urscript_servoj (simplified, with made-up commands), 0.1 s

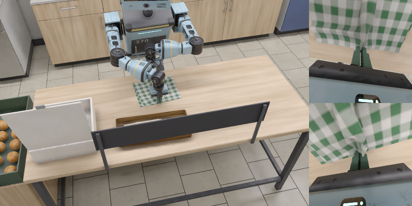R joints 118 7 -97 57 92 -82 -127, 623 -41 15, 1 1 -100, 3 100 1, 3. L joints 117 8 -89 108 83 -93 99, 392 -40 55, 7 0 -100, -3 -100 -1, 5. Torso joints 363. Base. Camera 1953 -321 1386, -69 13 -71, 22 98 -3
right: servoj([2.0630, 0.1148, -1.6895, 1.0022, 1.6071, -1.4380, -2.2201])
right: rq_move(248)
left: servoj([2.0361, 0.1319, -1.5499, 1.8915, 1.4496, -1.6194, 1.7294])
left: rq_move(243)
set_torso([0.363])
set_base([0.000, 0.000, 0.0000])

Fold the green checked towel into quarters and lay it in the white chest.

right: servoj([2.0716, 0.1191, -1.6832, 1.0114, 1.6087, -1.4464, -2.2150])
right: rq_move(242)
left: rq_move(239)
